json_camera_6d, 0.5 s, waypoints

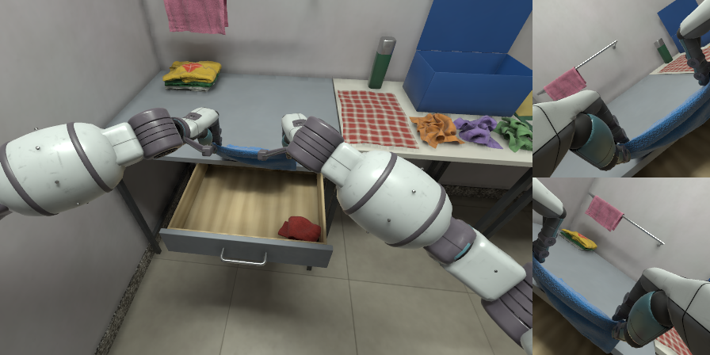R 67 -80 736, 0 39 92, -2 -92 39, 0, tips 21 44 154, 31 64 155, 5 63 154. L -151 -99 758, 9 40 91, -24 90 -36, 0, tips 21 -43 155, 29 -64 155, 6 -62 154. Base. Head 7 45. Camera 1354, 0 -71 -70
{"right": {"position": [0.067, -0.080, 0.736], "rotation": [-1.000, 0.019, -0.009, -0.021, -0.920, 0.392], "gripper": 0.000, "thumb": [0.021, 0.044, 0.154], "index": [0.031, 0.064, 0.155], "middle": [0.005, 0.063, 0.154]}, "left": {"position": [-0.151, -0.099, 0.758], "rotation": [0.966, 0.186, -0.178, -0.240, 0.900, -0.365], "gripper": 0.000, "thumb": [0.021, -0.043, 0.155], "index": [0.029, -0.064, 0.155], "middle": [0.006, -0.062, 0.154]}, "base": [0.000, 0.000, 0.000], "head": [0.121, 0.779]}

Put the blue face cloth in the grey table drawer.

{"right": {"position": [0.046, -0.082, 0.744], "rotation": [-1.000, 0.017, -0.012, -0.021, -0.873, 0.487], "gripper": 0.000, "thumb": [0.024, 0.070, 0.145], "index": [0.028, 0.048, 0.149], "middle": [0.007, 0.057, 0.151]}, "left": {"position": [-0.172, -0.102, 0.765], "rotation": [0.966, 0.187, -0.179, -0.250, 0.851, -0.461], "gripper": 0.000, "thumb": [0.023, -0.071, 0.145], "index": [0.029, -0.046, 0.148], "middle": [0.006, -0.056, 0.151]}, "base": [0.000, 0.000, 0.000], "head": [0.121, 0.779]}
